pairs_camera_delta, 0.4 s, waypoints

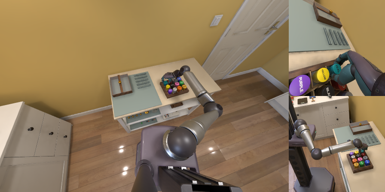R 213 -133 960, 0 51 86, -88 -41 24, 27, tips 14 25 124, 24 67 125, 5 67 125, -10 43 56, -22 41 51. Base. Camera 812, 0 -51 -86

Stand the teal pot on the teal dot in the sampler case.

position x=+0 y=+0 z=+0 rotation rx=-0.5 ry=+0.3 rz=+0.4 grip=+8 thumb thumb_x=+0 thumb_y=-5 thumb_z=+0 index index_x=+0 index_y=+4 index_z=+0 middle middle_x=+0 middle_y=+5 middle_z=+0 ring ring_x=+0 ring_y=+0 ring_z=+0 little little_x=+0 little_y=+0 little_z=+0 | base forward=+0 left=+0 turn_left=+0.0
